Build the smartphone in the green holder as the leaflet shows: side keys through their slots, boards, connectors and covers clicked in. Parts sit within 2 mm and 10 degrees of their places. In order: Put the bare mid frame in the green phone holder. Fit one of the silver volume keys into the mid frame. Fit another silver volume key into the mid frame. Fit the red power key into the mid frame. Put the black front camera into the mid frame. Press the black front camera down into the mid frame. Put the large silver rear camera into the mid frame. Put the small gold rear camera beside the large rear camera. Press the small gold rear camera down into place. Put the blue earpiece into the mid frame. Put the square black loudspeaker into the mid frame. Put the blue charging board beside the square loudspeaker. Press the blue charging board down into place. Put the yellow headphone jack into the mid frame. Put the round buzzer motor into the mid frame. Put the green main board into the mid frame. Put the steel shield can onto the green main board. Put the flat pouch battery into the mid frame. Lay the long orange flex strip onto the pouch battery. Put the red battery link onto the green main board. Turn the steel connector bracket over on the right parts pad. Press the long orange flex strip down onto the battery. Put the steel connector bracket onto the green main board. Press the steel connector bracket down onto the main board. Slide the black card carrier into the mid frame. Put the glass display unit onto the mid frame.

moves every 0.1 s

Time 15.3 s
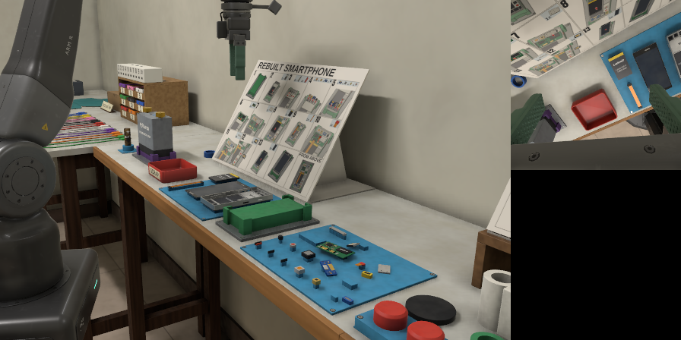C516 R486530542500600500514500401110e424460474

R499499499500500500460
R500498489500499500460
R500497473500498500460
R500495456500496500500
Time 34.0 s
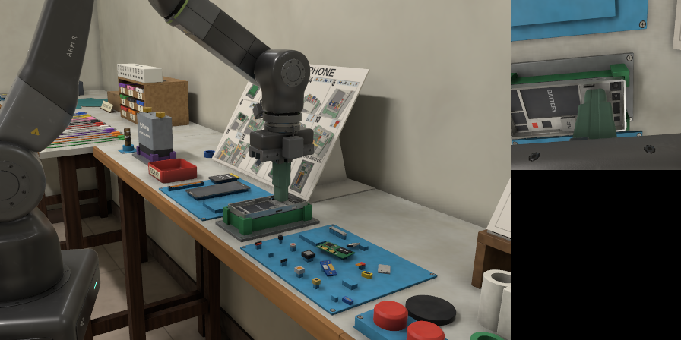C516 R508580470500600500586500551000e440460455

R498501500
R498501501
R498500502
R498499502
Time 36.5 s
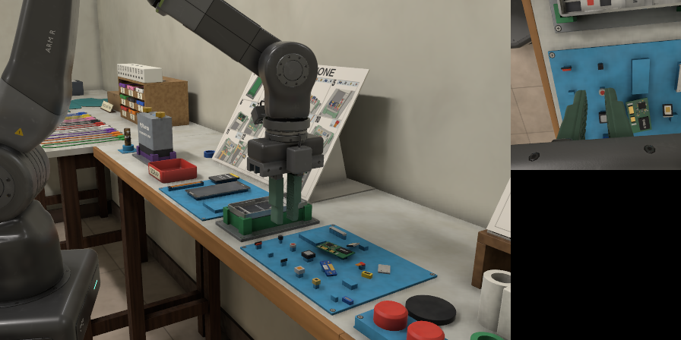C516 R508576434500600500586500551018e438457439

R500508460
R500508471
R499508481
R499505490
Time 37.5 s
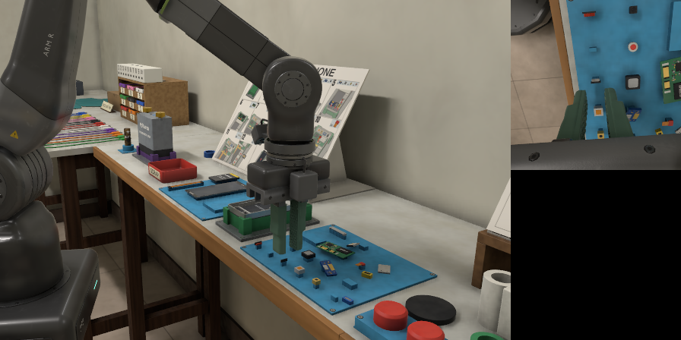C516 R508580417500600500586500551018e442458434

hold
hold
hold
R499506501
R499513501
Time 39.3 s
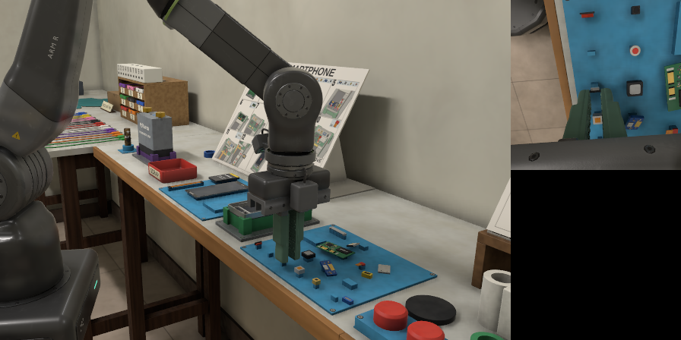C516 R508583417500600500586500551011e444459434

R499484524
R500485539
R500487551
R500490557
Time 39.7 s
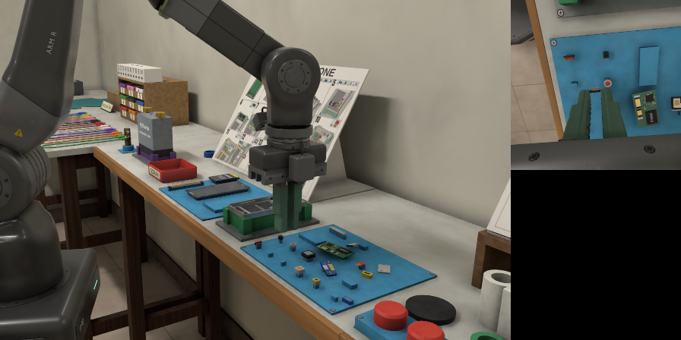C516 R508577433500600500586500551011e439457440

R500492558
R500494558
R500496556
R500499550
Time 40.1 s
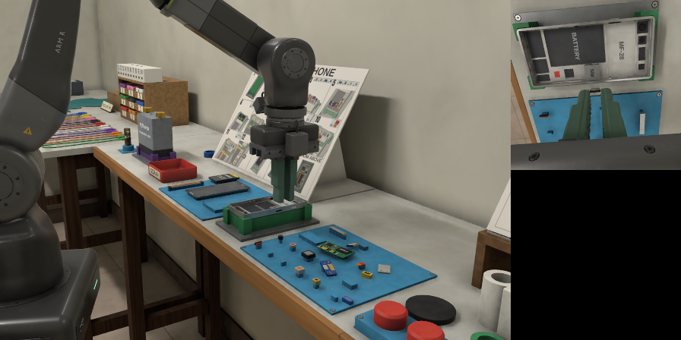C516 R508574458500600499586500551011e437457449

R501502542
R500505530
R500506518
R499504508
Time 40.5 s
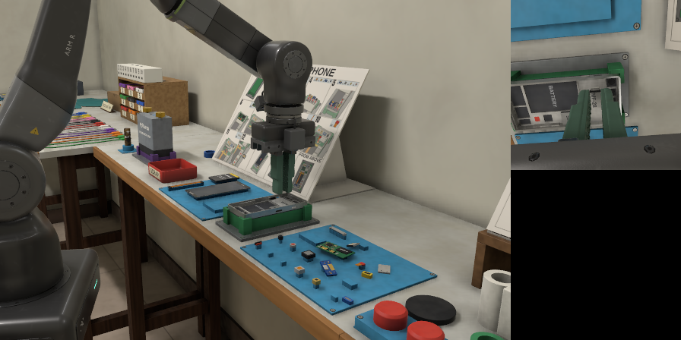C516 R509576471500600500586500551011e439459455

hold
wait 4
R500499499
hold
hold
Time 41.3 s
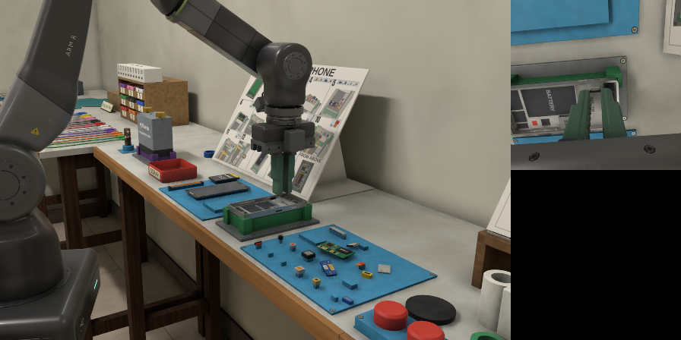C516 R509577472500600500586500551011e439459455

R499500499
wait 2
R499503500
R499507500
R499507500
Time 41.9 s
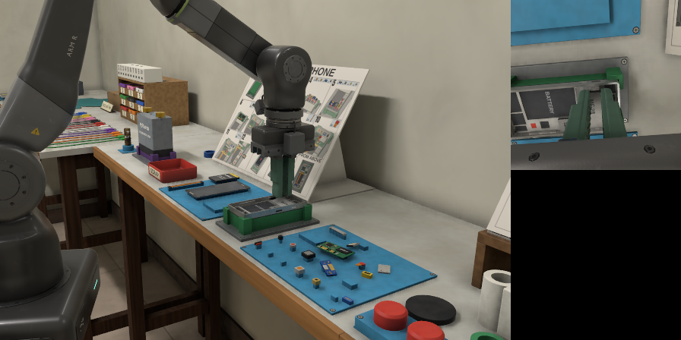C516 R509579472500600500586500551011e440460456

R499503500
R499501500
R500500499500500499510
R500500499500500499505
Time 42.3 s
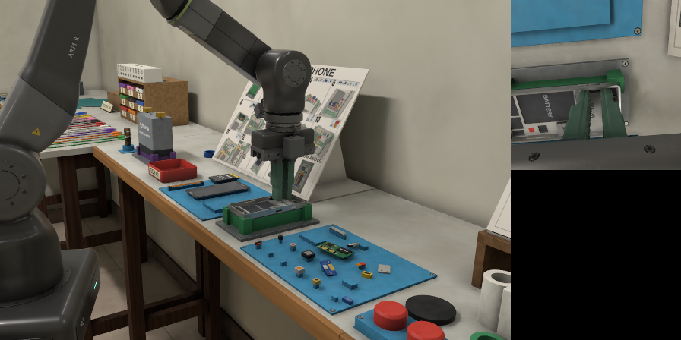C516 R509580472500600500586500551011e441460456

R499499500500500500500
hold
R499499499
R500500497
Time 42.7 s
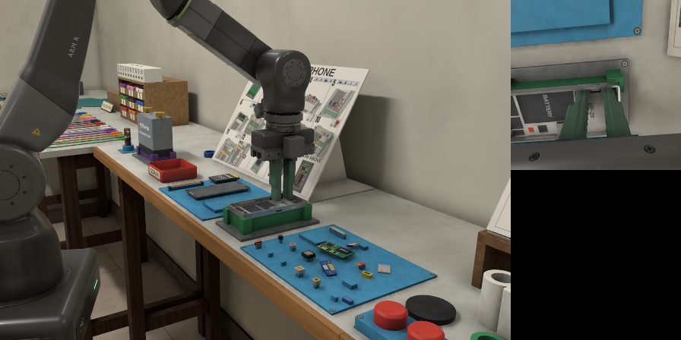C516 R509580472500600500586500551016e441460456

R501500496
R498499496
R495499496
R496499497
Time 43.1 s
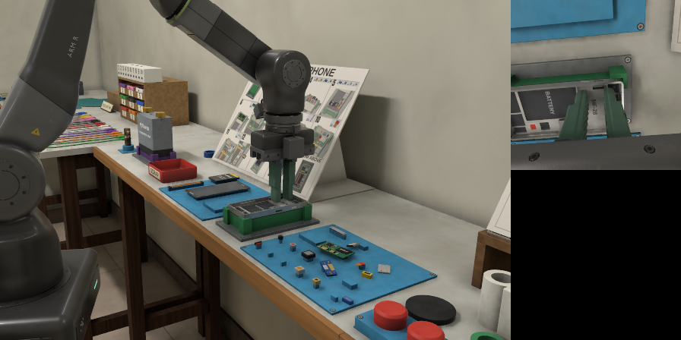C516 R508580471500600500586500551016e440460455

hold
hold
R499500499500500500484
hold
R499499500
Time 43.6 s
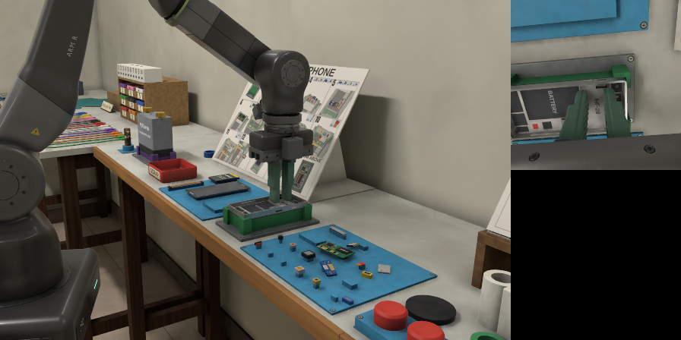C516 R508580470500600500586500551010e440460455

R499499500
hold
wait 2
R499500500
R498501501
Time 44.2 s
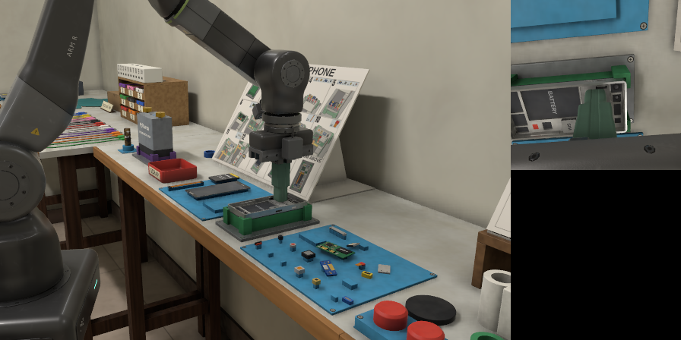C516 R508580470500600500586500551000e440460455

R498500502
R499499502
R500499501
R500500501
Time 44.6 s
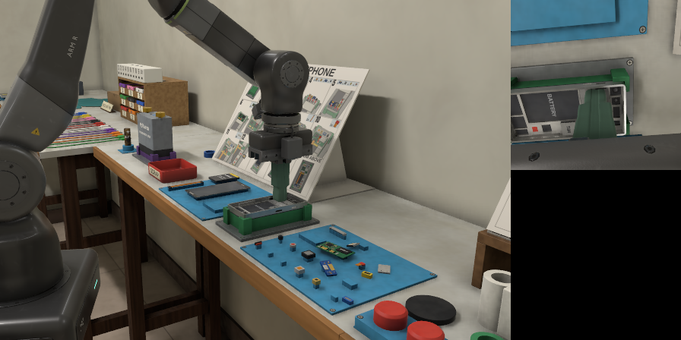C516 R508580471500600500586500551000e440460455

R501500501
hold
R499499501
hold
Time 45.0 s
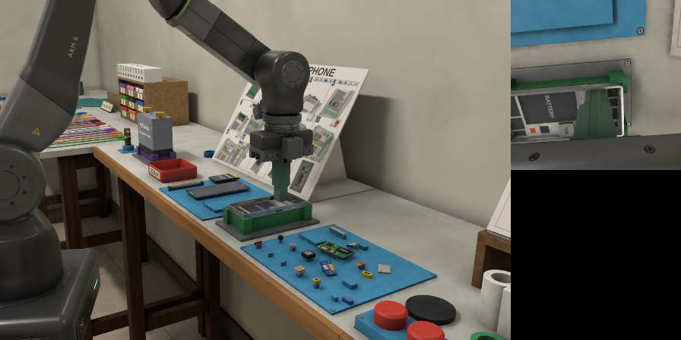C516 R508580472500600500586500551000e441460456

hold
hold
R500499499
R500498498
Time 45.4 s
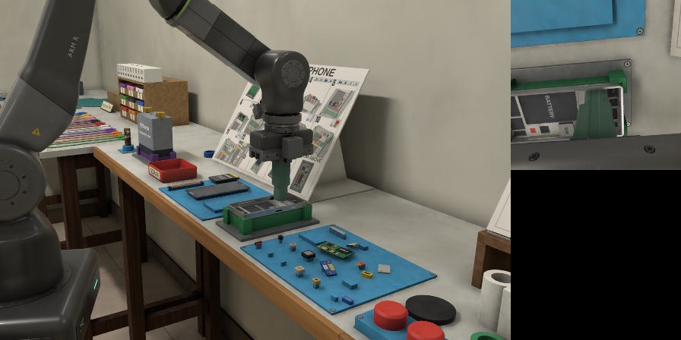C516 R508580472500600500586500551000e441460456

R500494498
R499489496
R494487485
R489488470500500500520
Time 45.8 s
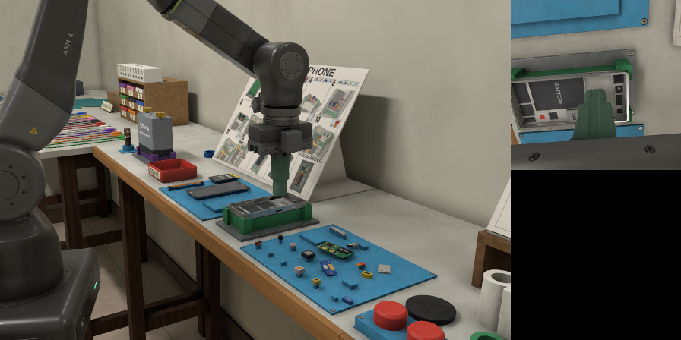C516 R507576467500600500586500551000e438458453

R484492454
R480498443
R480504443
R482509450
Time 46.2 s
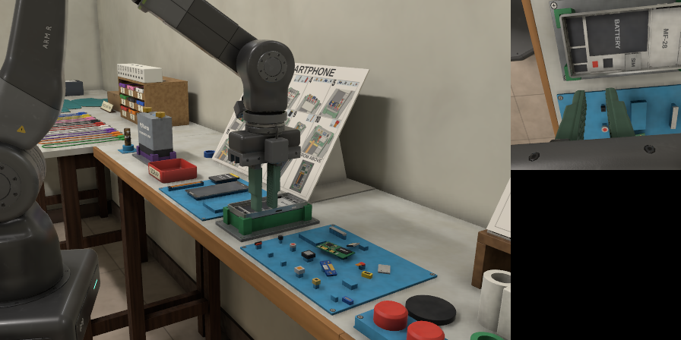C516 R499576444500600501586500551020e431455444

R487512464
R492513478
R496509490
R499503497
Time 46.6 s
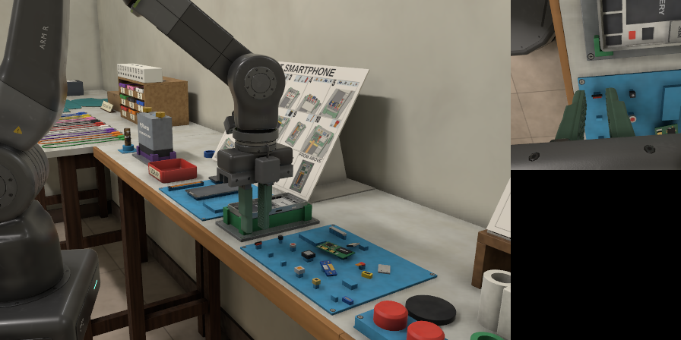C516 R496580436500600500586500551020e432455441

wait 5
R500500500
hold
hold
hold
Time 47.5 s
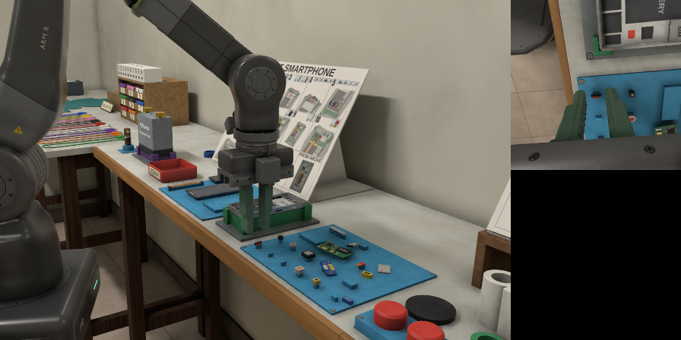C516 R496580436500600500586500551020e432455441

R499507500
R499513500
R499512500
R499507500
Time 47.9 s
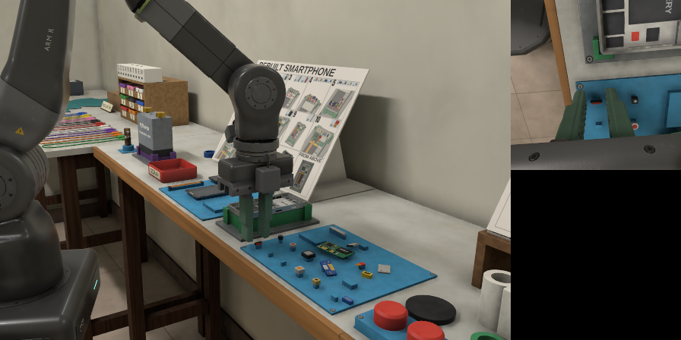C516 R496584436500600500586500551020e436456441

R499503500
hold
hold
R500500500500500500490
hold
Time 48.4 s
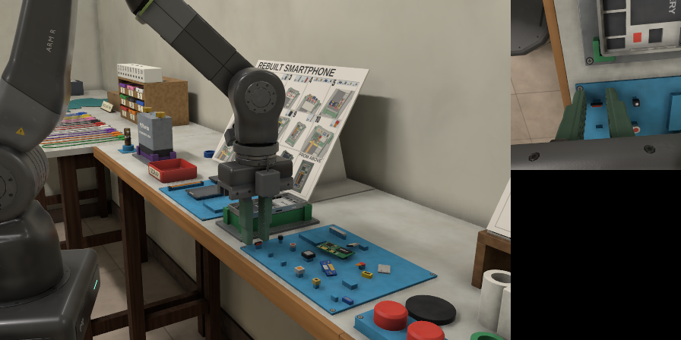C516 R496585436500600500586500551020e436456442

hold
R499499500
hold
hold
R499500500500500500497
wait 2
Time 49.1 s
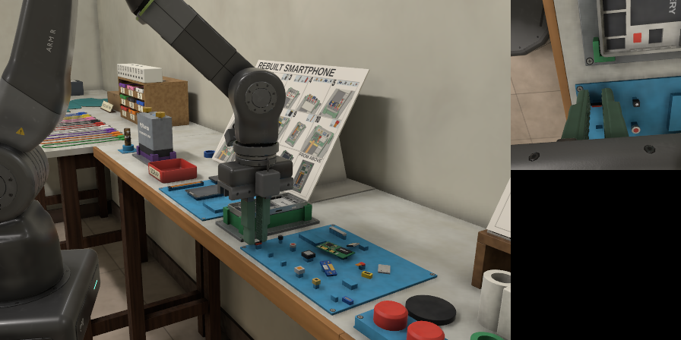C516 R496585436500600500586500551012e436456442

R500495500
R501489502
R504482509
R509477519
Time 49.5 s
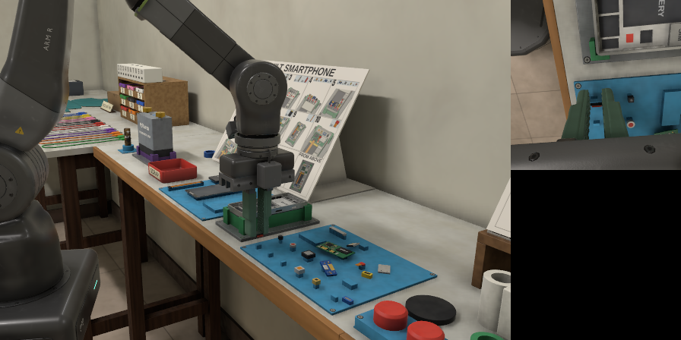C516 R497581438500600500586500551012e434455442

R518479534
R525485546
R526493547
R523500541
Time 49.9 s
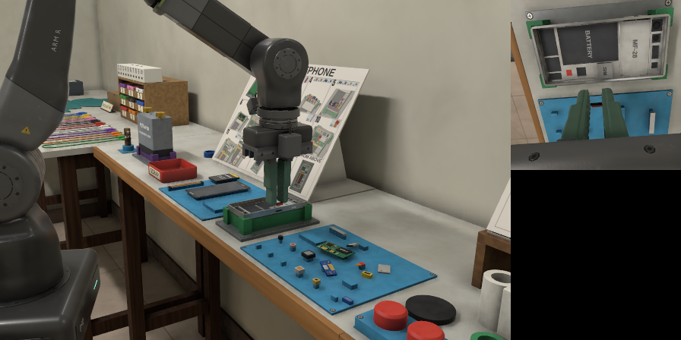C516 R507575455500600500586501551012e436457448

R516505530
R510507519
R504505508
hold
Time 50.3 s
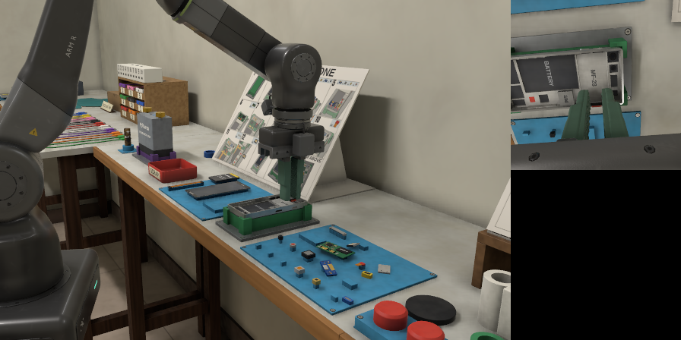C516 R512577464499600500586501551012e442460452

R499499499
hold
hold
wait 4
R499503499
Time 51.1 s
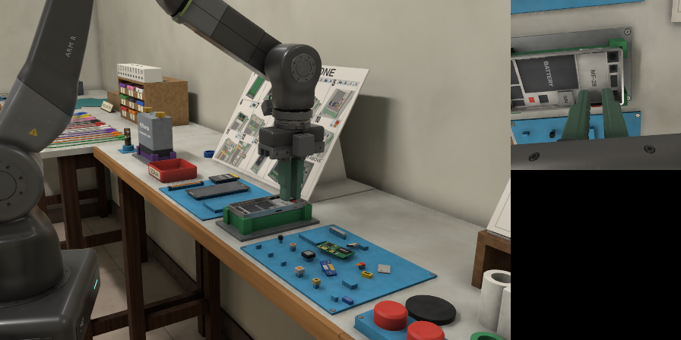C516 R512577464500600500586500551012e441460452

R499507499
R499506499
R499504500
hold
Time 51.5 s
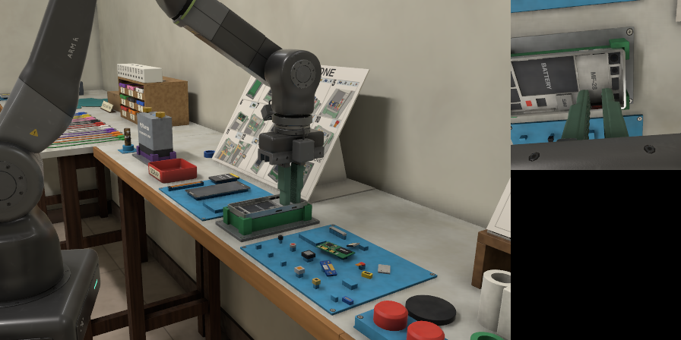C516 R512580464500600500586500551012e443460453

R499500500500500499505
hold
hold
hold
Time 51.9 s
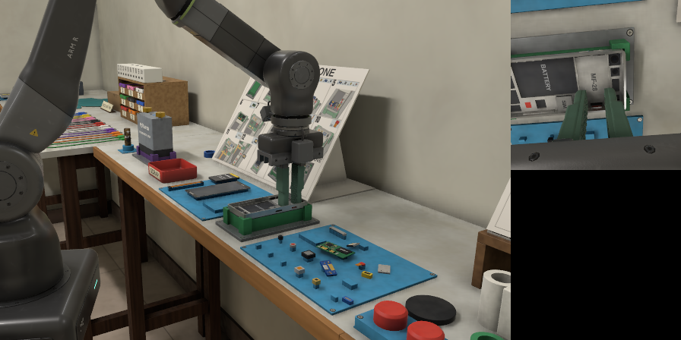C516 R512580464500600500586500551017e443460453

hold
R499500501
R498500503
hold
R499500501
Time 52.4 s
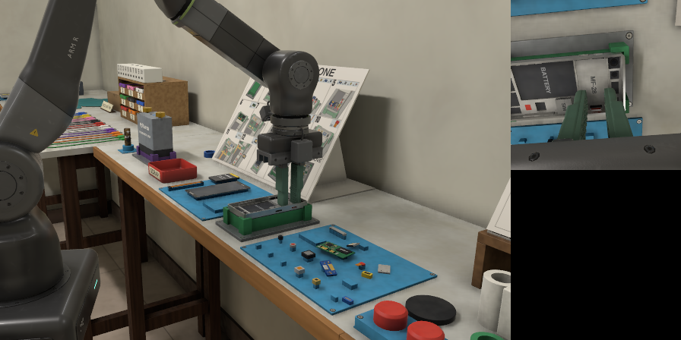C516 R512580465500600500586500551017e442460453

R500500500500500500483
hold
hold
hold
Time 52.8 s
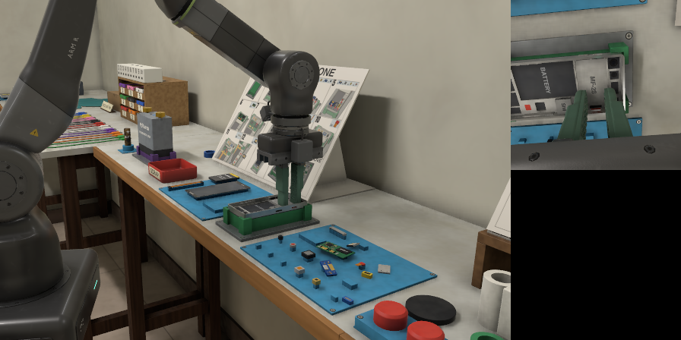C516 R512580465500600500586500552011e443460453

hold
R499499500
hold
R499499499
R500500498
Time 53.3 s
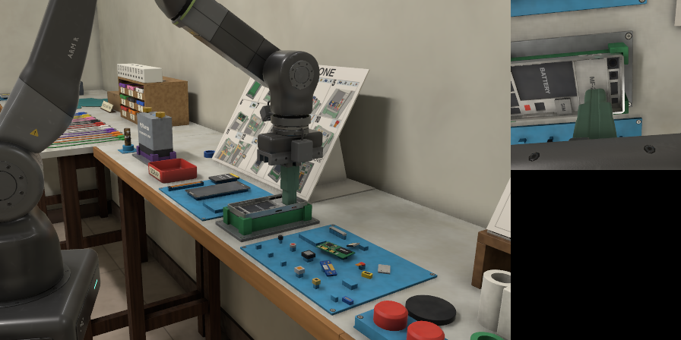C516 R512580465500600500586500551000e443460453

R500500498
R501500498
R500500498
R498499498
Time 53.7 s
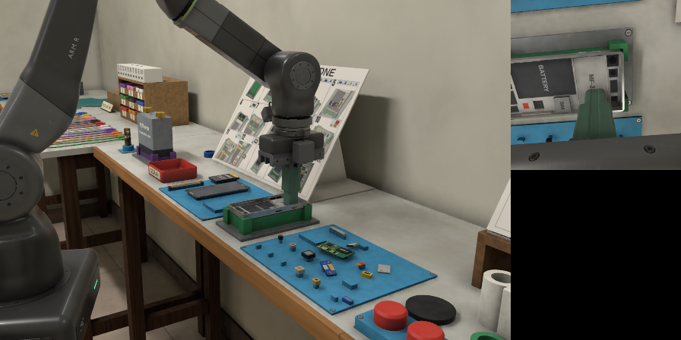C516 R512580464500600500586500551000e443461453

R497499498
R497499498
R499500498
R500499498
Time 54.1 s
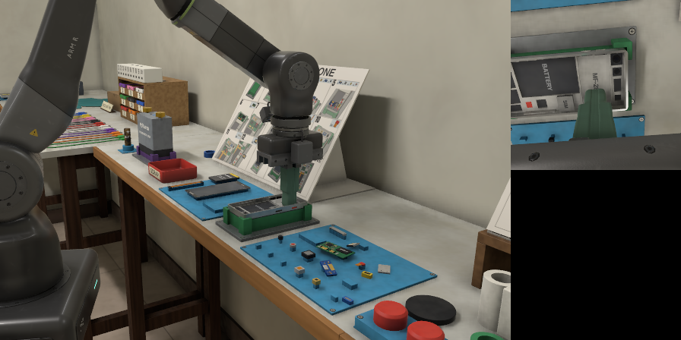C516 R512580463500600500586500551000e443460453

hold
R499499499
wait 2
R499500501
R498499502
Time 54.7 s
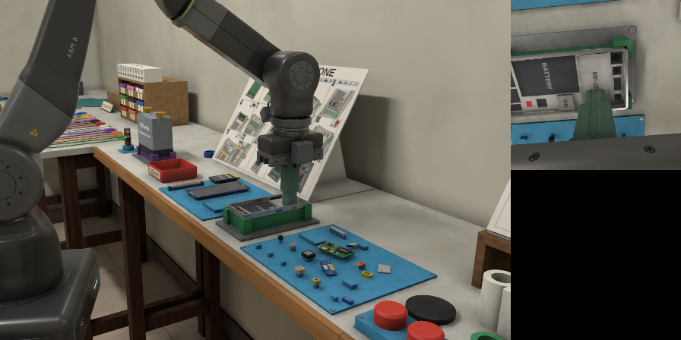C516 R512580463500600500586500551000e443460453

R498494501
R498489499500502500500
R499488495497510499500
R499490490494521497514
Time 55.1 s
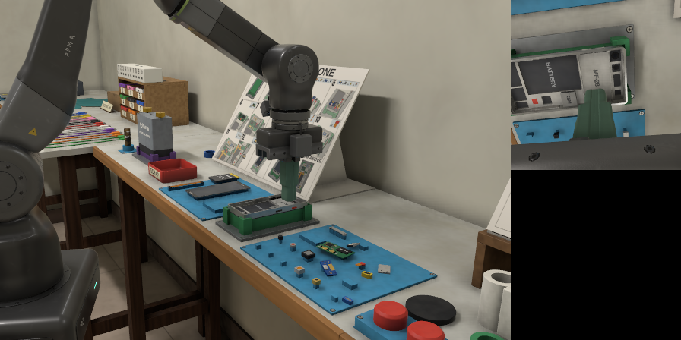C516 R511577463500600499587500549000e440459452

R497494483491529497500
R496498476488534497500
R496501472486539499500
R496503471486542500500
